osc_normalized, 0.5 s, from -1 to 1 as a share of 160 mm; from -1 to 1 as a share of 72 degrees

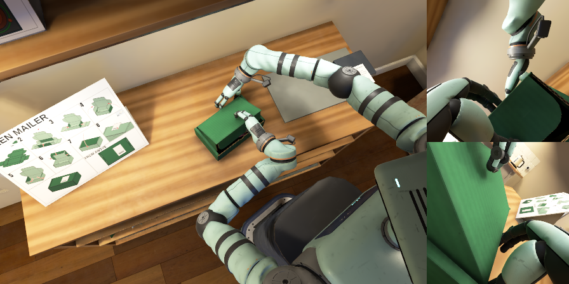R 597 -52 868, 0 18 -98, 5 98 18, 60, tips 13 3 105, 17 76 105, 3 76 105. L 483 -25 932, 59 1 -81, -81 0 -59, 50, tips 12 -8 104, 18 -70 105, 4 -70 106. Base. Camera 233 273 1826, 27 -18 -94, -62 -78 -3

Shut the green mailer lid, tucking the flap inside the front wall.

[0.000, 0.000, 0.000, 0.000, 0.000, 0.000, -0.50, 0.000, 0.000, 0.000, 0.000, 0.000, 0.000, 0.000, 0.000, 0.000, -0.051, -0.005, -0.096, 0.005, 0.100, -0.002, 0.06, 0.002, -0.006, 0.006, 0.000, 0.000, 0.000, 0.000, 0.000, 0.000, 0.000, 0.000, 0.000]
